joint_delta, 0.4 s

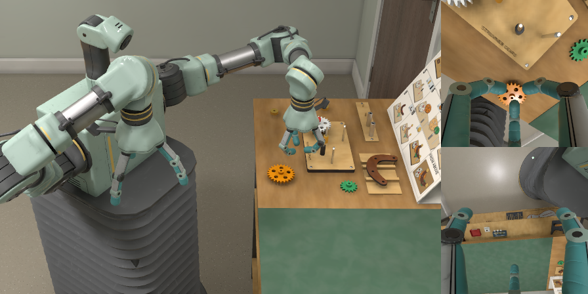R joints 141 40 -92 104 -96 139 109, 333 -189 311, 0 0 -100, 0 100 0, 142, tips 0 -82 147, 71 41 147, -71 41 147. L joints 101 65 -84 118 -124 127 24, 403 336 68, 0 1 -100, 96 26 0, 28, tips 0 22 133, 19 -11 133, -19 -11 133. Torso joints 244. Base. Camera 1038 -871 1163, -47 63 -63, 81 59 -1

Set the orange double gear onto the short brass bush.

R499500501502501499503500 L437459518587513439659501t500500500i500500500m500499500 T501 B500500500
